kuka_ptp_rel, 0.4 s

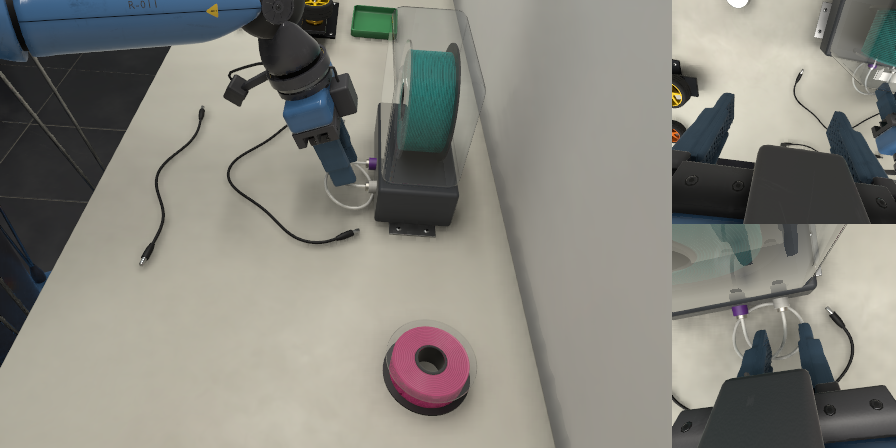R joints -26 11 75 -11 -65 28, 544 -34 865, 39 0 -92, 1 -100 0, 30. L joints -4 22 92 0 -115 4, 556 184 1033, 0 0 -100, 0 -100 0, 94. Torso joints 816. Camera 546 -535 1297, -1 68 -73, 100 6 5

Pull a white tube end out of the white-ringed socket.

R: PTP_REL {A1 0.13, A2 0.19, A3 -0.57, A4 0.03, A5 0.37, A6 -0.07}
L: PTP_REL {A1 0.00, A2 0.07, A3 -0.14, A4 0.00, A5 0.05, A6 0.00}
